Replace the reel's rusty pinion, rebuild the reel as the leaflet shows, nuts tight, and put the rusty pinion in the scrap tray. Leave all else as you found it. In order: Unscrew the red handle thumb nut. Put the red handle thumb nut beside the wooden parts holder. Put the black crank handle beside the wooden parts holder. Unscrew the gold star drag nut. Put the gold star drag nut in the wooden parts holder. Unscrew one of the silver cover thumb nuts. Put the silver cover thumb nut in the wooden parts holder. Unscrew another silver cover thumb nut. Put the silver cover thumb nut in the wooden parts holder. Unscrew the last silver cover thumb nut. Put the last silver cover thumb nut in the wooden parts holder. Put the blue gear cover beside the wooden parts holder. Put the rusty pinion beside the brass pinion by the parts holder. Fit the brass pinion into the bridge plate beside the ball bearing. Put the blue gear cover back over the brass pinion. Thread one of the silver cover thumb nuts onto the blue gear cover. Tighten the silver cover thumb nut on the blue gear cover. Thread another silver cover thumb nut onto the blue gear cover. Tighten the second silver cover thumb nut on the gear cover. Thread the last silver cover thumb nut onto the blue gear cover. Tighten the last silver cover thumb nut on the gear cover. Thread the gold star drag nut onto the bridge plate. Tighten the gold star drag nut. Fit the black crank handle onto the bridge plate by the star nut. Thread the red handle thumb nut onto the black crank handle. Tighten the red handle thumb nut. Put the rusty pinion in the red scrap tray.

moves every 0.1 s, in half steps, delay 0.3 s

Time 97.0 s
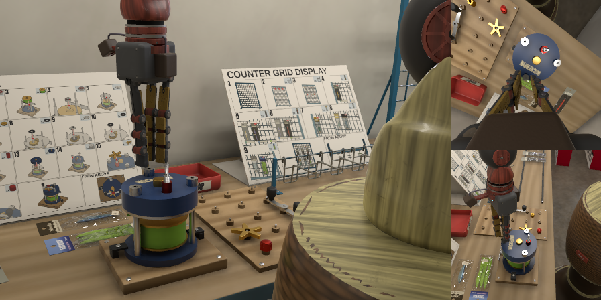C515 R474550430500600500454500411023e528403383

R502506499
R502500499
hold
R502496499500500500486
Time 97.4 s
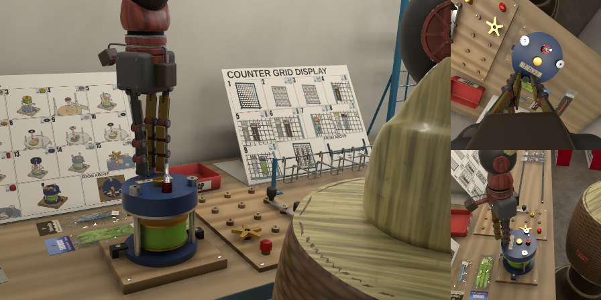C515 R474555430500600500454500411023e526405385

hold
R502498499
hold
hold
hold
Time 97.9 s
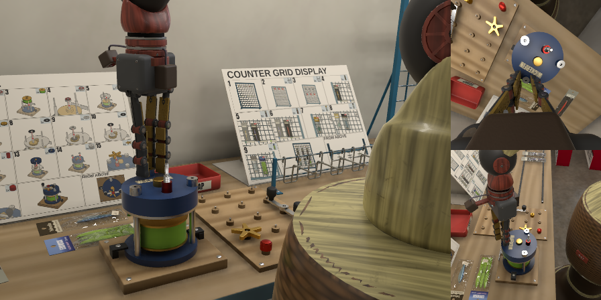C515 R474555430500600500454500411023e526405385

hold
hold
hold
hold
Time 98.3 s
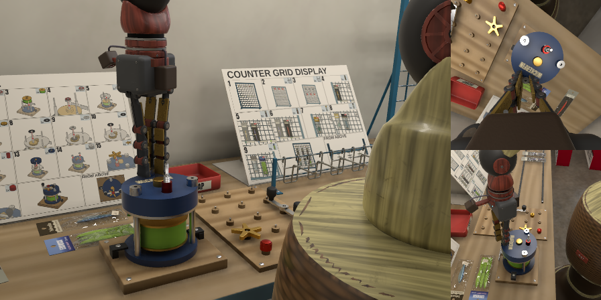C515 R474555430500600500454500411016e525406385

hold
hold
R502496499500454500500
R502496499500408500500
R502496499500384500500
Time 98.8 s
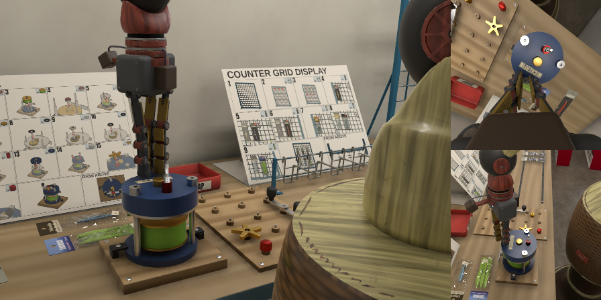C515 R474555430500600500454500411015e526406385

R503496501500382500500
R503496501501382502500
R503496501501382502500
R503496501500382500500
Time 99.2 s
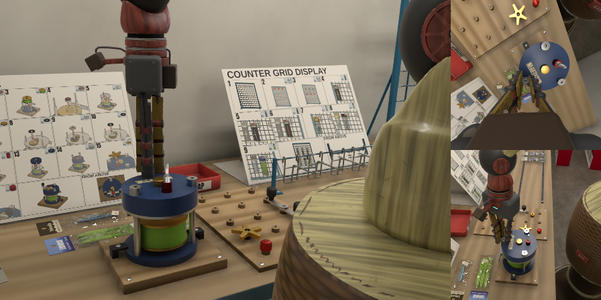C515 R474555430500600500513500401015e525406385

R503496501502380499500
R503496501502380499500
R503496501502382499500
R502496499500382500500
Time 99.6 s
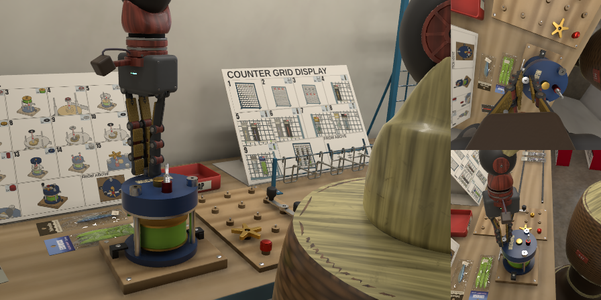C515 R474555430500600499582499443015e526406386

R502496499500382500500
R502496499500382500500
R502496499500382500500
R502496499501382502500
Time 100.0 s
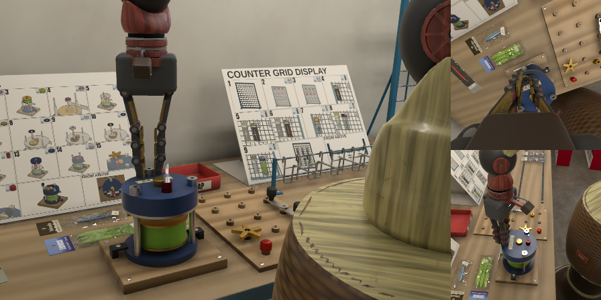C515 R474555430500600500597500523015e526406385

R502496499501382502500
R502496499500382500500
R502496499502380499500
R502496499502380499500
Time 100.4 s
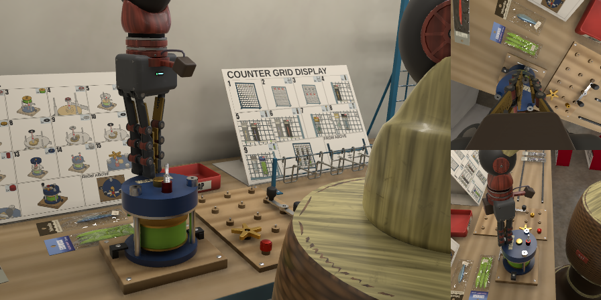C515 R474555430500600500548500588015e526406385

R502496499502382499500
R502496499502382499500
R502496499502382499500
R502496499500382500500
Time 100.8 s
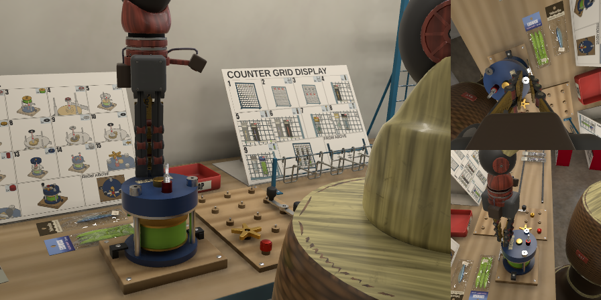C515 R474555430500600500467500594015e526406385

R502496499500382500500
R502496499501382502500
R502496499503380501510
R504496499503380501507
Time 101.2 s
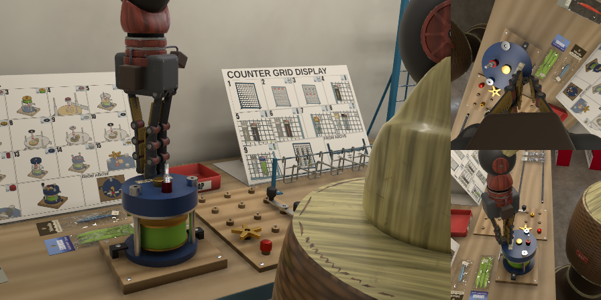C515 R474555430500600500408500540015e526406385

R502496499502390499500
R502496499500428500500
hold
hold
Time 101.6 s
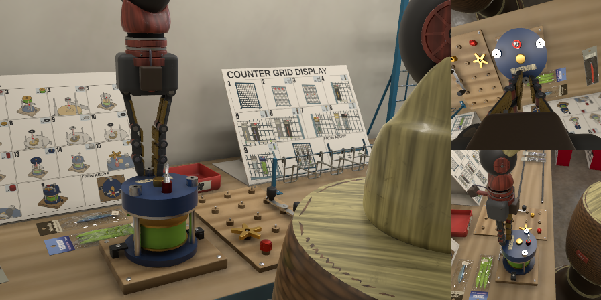C515 R474555430500600500409500458015e526406385

hold
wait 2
R502496499500546500500
R502496499500592500500
R502498499500616500500
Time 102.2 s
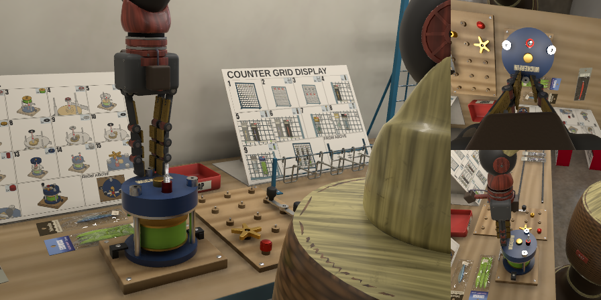C515 R474555430500600500420500440022e526406385

R502498499500618500500
R502498499500618500500
R502496499500618500500
R502496499500618500500
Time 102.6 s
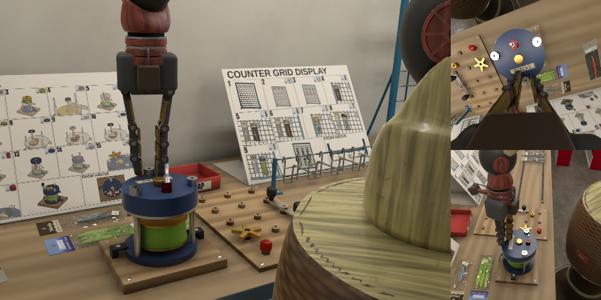C515 R474555430500600500401500486022e526406385

R502496499498620501500
R502498499498620501500
R502498499500618500500
R502496499500618500500
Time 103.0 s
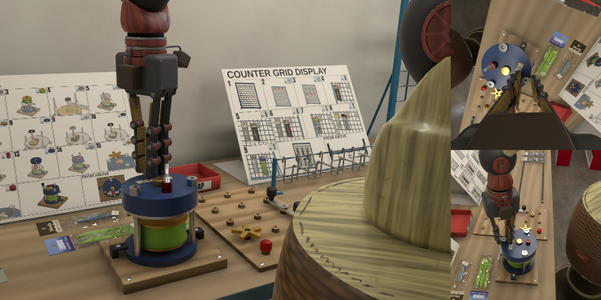C515 R474555430500600500423500564022e526406385

R504496499500618500500
R504496499500618500500
R502498499500618500500
R502498499500618500500
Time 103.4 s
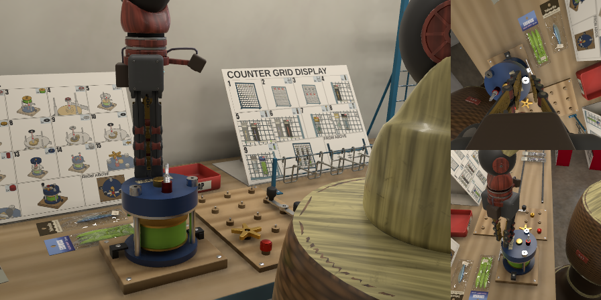C515 R474555430500600500496500600022e526406385

R502498499500618500500
R501496497500618500500
R501496497501618502500
R501496497501618502500
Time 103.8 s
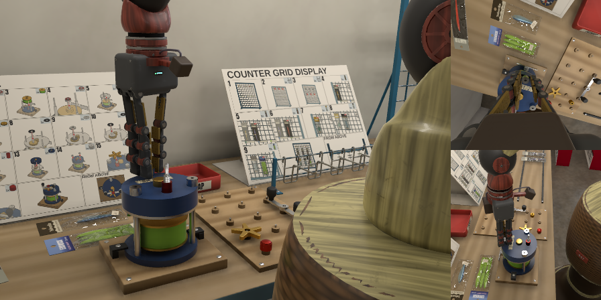C515 R474555430500600500572500570022e526406385

R504498499498618501500
R504498499498618501500
R502498499500618500500
R501496497500618500500
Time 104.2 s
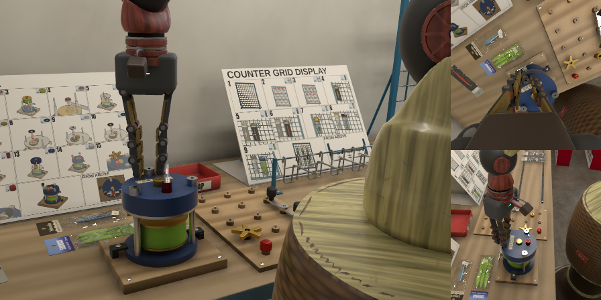C515 R474555430500600501600500494022e526406385

R501496497500618500487
R502496499500620500500
R500498500500612500500
R500498500501572502500
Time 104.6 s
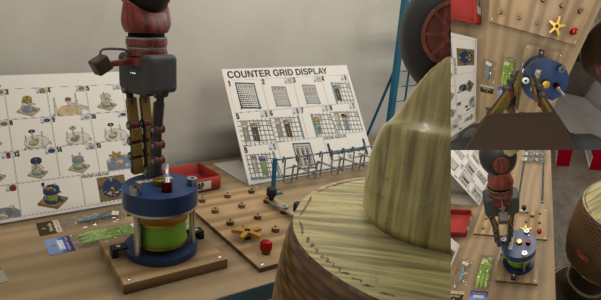C515 R474555430500600500563500422022e526406385

R502498499501528502500
R502496499
R502496499500500500500
hold
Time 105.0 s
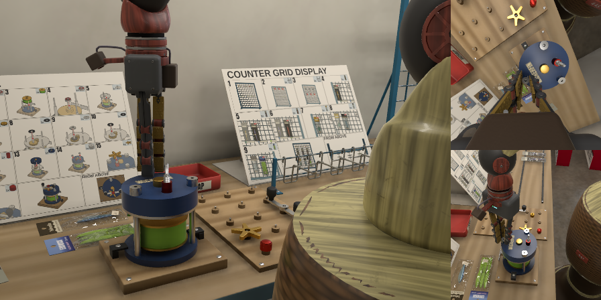C515 R474555430500600500496500400016e526406385

hold
R502496499500454500500
R502496499500408500500
R502496499502382499500
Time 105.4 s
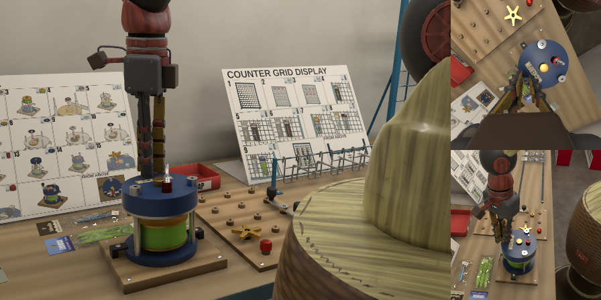C515 R474555430500600500494500400015e526406385

R502496499502382499500
R503496501500382500500
R503496501500382500500
R502496499500382500500
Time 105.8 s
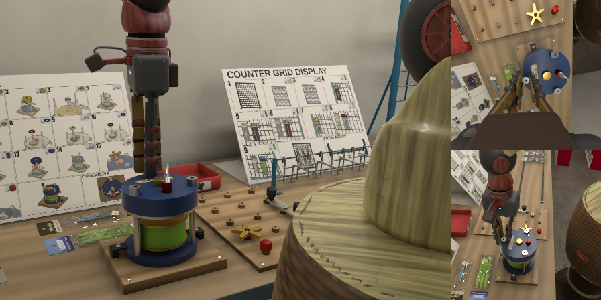C515 R474555430500600500544500410015e526406385

R502496499500382500500
R502496499500382500500
R502496499500382500500
R502496499501382502500
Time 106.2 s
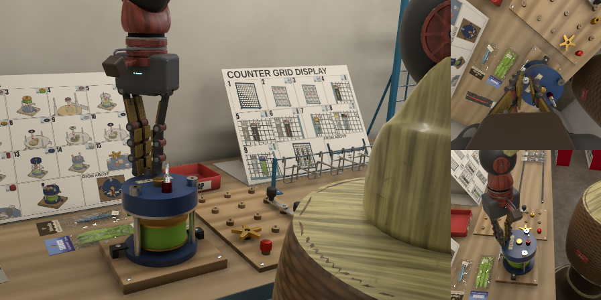C515 R474555430500600500592500462015e526406385

R502496499501380502500
R502496499502380499500
R502496499502382499500
R502496499502382499500
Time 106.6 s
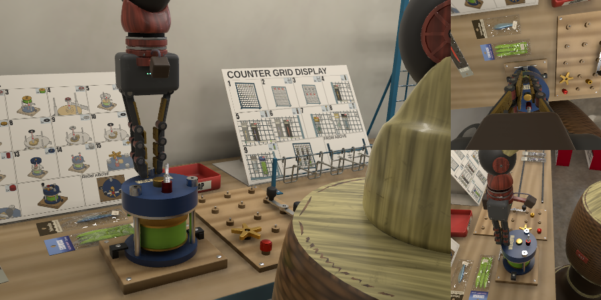C515 R474555430500600500586500552015e526406385

R502496499500382500500
R502496499500382500500
R502496499502382499500
R502496499502380499500
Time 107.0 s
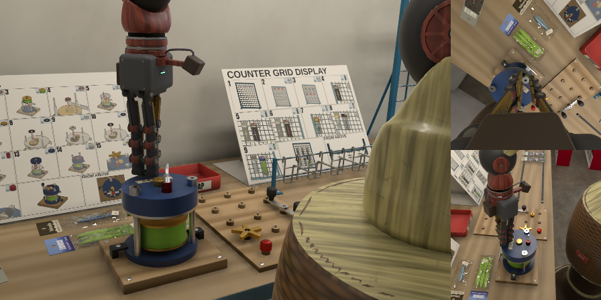C515 R474555430500600500519500598015e526406385

R502496499502380499500
R502496499500382500500
R502496499500382500500
R502496499501382502500
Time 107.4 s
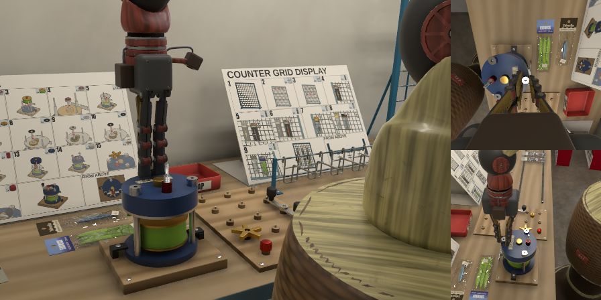C515 R474555430500600500440500580015e526406385

R502496499503382501510
R502496499503382501507
R502496499500388500500
R502496499500428500500
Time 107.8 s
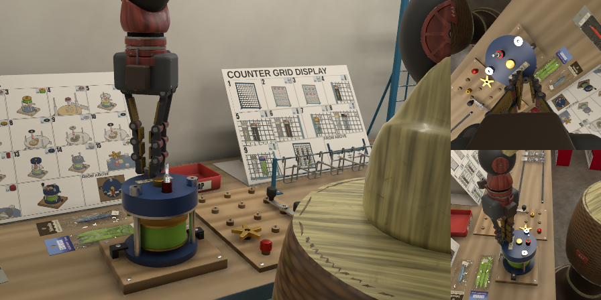C515 R474555430500600499400500509015e526406385

R502498499500470500500
R504498499
hold
hold
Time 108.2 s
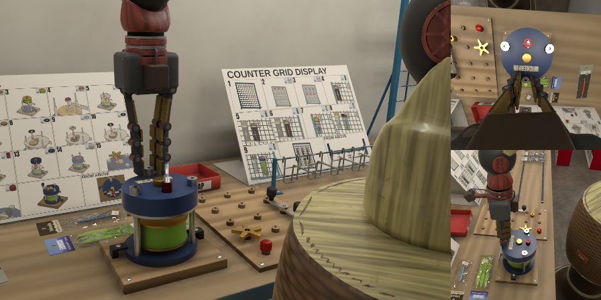C515 R474555430500600500419500441022e526406385

hold
R502496499500548500500
R502496499500594500500
R502496499500616500500
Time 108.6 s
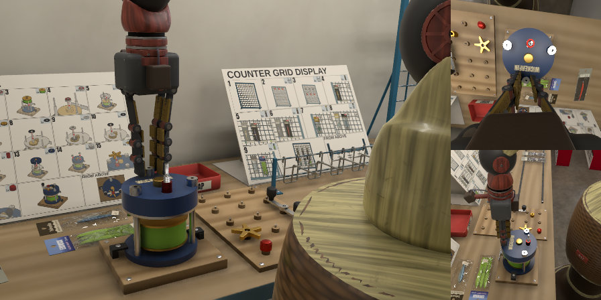C515 R474555430500600500421500439022e526406385

R502498499500618500500
R502498499500618500500
R500498500500618500500
R502496499500618500500
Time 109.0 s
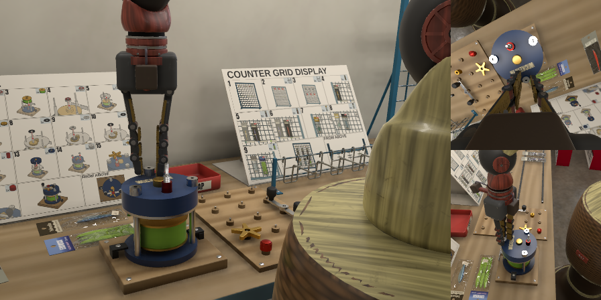C515 R474555430500600500400500496022e526406385

R502496499500618500500
R502496499500618500500
R502498499500618500500
R502498499500618500500
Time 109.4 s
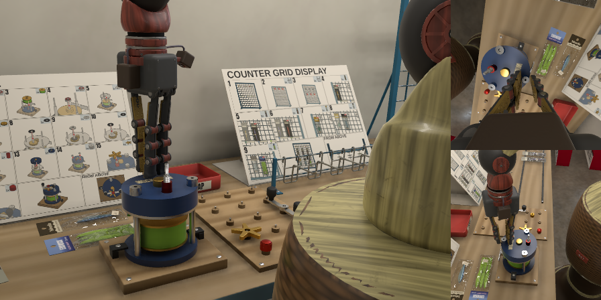C515 R474555430500600500430500572022e526406385

R502498499501620502500
R501496497501620502500
R503496497498618501500
R504496499498618501500
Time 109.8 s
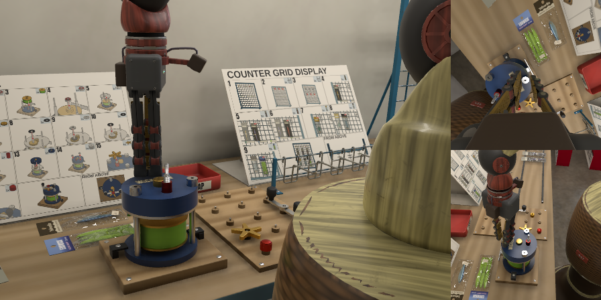C515 R474555430501600500506500600022e526406385

R502498499498618501500
R502498499500618500500
R502498499500618500500
R501496497500618500500
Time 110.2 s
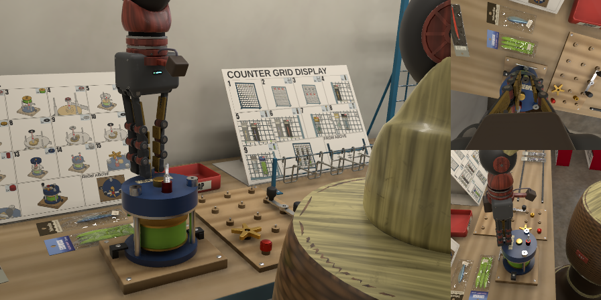C515 R474555430500600500572500570022e526406385

R501496497500618500500
R501496497500618500500
R502498499501618502500
R502498499501618502500
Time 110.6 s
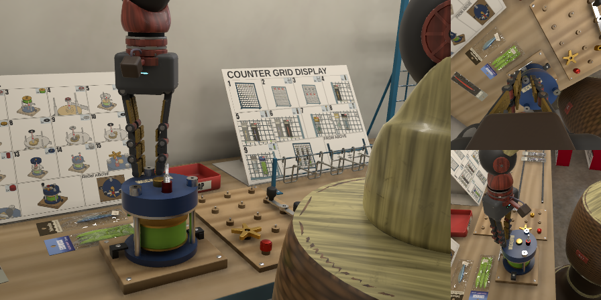C515 R474555430500600500599500484022e526406385

R502498499498618501487
R501496497498618501500
R502496499500612500500
R502496499500572500500
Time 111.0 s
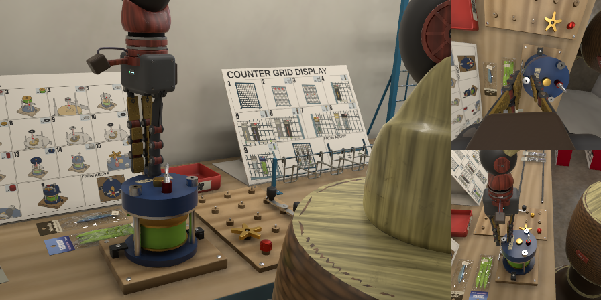C515 R474555430500600500554500416022e526406385

R501498497500530500500
hold
Re488490508
Re488490508
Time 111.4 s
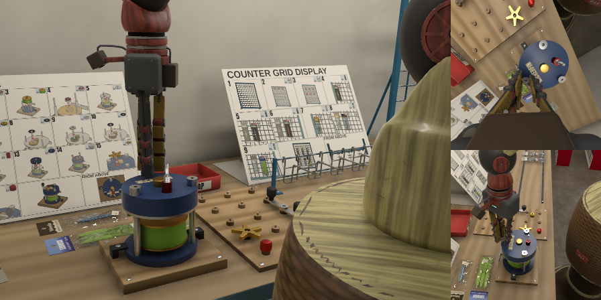C515 R474555430500600499494499400016e526406385

hold
hold
hold
R502496499500452500500
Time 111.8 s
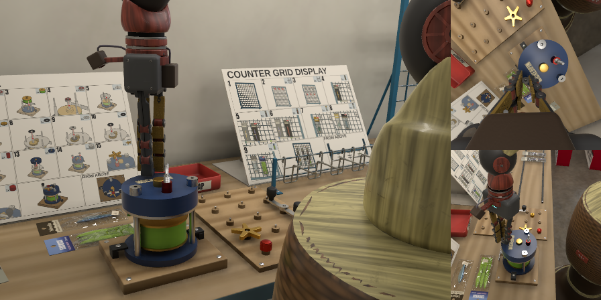C515 R474555430500600500493500400015e525405386

R502496499500406500500
R502496499501384502500
R502496499501382502500
R502496499500382500500
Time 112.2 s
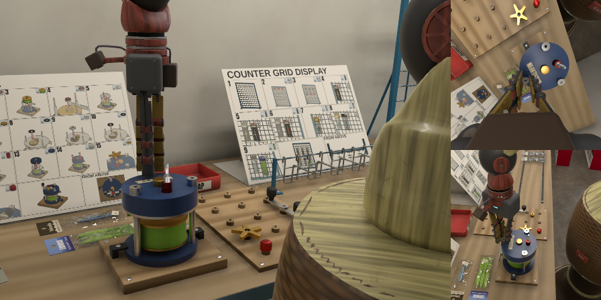C515 R474555430500600500515500401015e525405386

R502496499502382499500
R502496499502382499500
R502496499500380500500
R502496499500380500500
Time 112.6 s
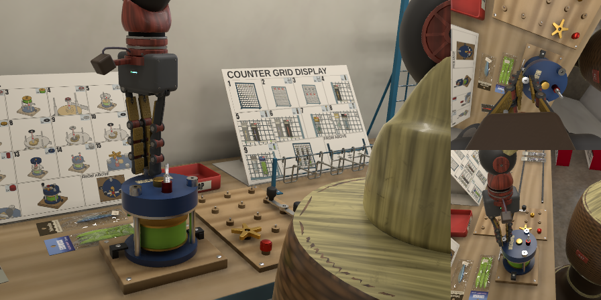C515 R474555430500600500583500444015e525405386

R502496499500382500500
R502496499500382500500
R502496499500382500500
R502496499500382500500
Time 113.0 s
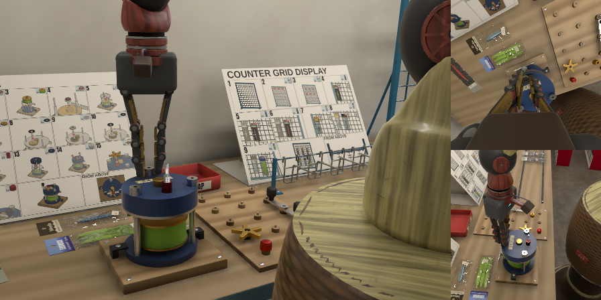C515 R474555430500600500597500524015e525405386

R502496499500382500500
R502496499500382500500
R502496499500380500500
R502496499501380502500
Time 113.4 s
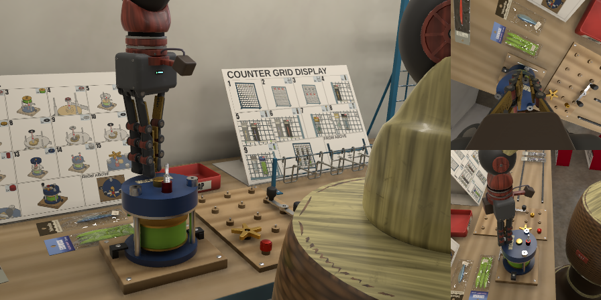C515 R474555430500600500548500588015e525405386

R502496499503382501500
R502496499502382499500
R502496499502380499500
R502496499500380500500
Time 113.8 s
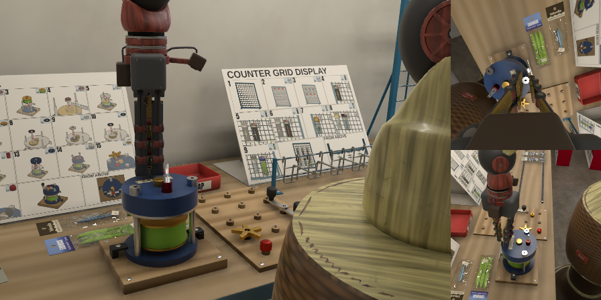C515 R474555430500600499467500594015e525405386

R502496499500382500500
R502496499502382499500
R502496499502382499510
R502496499500382500507
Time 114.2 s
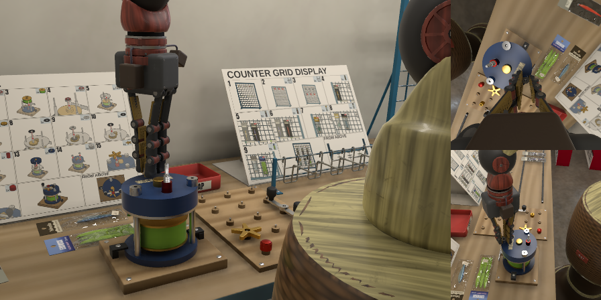C515 R474555430500600500408500538015e525405386

R502496499500390500500
R502498499501428502500
R504498499501470502500
hold
